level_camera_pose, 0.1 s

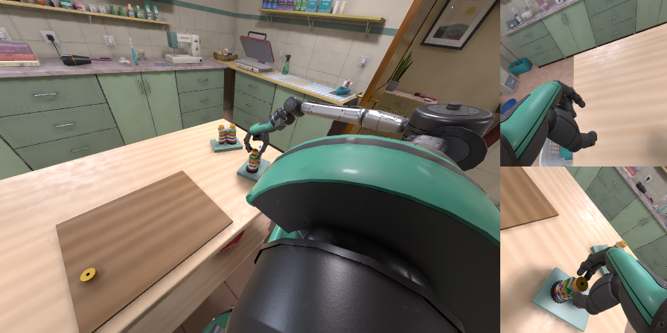R 66 370 556, 1 100 -1, -92 1 39, 28, tips 14 26 124, 24 69 125, 6 68 124, -9 41 58, -22 41 53. L -575 294 -112, 12 97 23, 87 0 -49, 31, tips 15 -15 124, 15 -79 125, 6 -44 74, -10 -40 66, -21 -39 60. Base. Head -61 36. Camera 1295, 8 63 77, 99 -12 0
R516593389501600499408501539028t500500500i500500500m500500500r500500500l500500500 L356573222512597523587500451031t500500500i500500500m500500500r500500500l500500500 B500500500 E500500

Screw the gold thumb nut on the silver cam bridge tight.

R516592389500600499400500496029t500499500m500501500r500499504l500500503 L356574222512597522587500451031 E501500
